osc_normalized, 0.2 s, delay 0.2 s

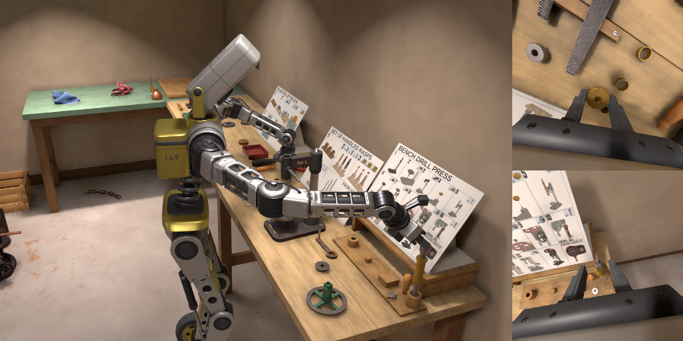R 639 -507 256, 69 15 -71, 21 -98 1, 40. L 433 372 30, 0 0 -100, -47 88 0, 39. Base. Camera 14 -1520 1005, 13 89 -44, 99 -14 1

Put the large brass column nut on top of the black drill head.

[0.000, 0.000, 0.000, 0.000, 0.000, 0.000, 0.27, 0.007, -0.097, 0.181, 0.001, -0.001, 0.508, 0.48, 0.000, 0.000, 0.000]
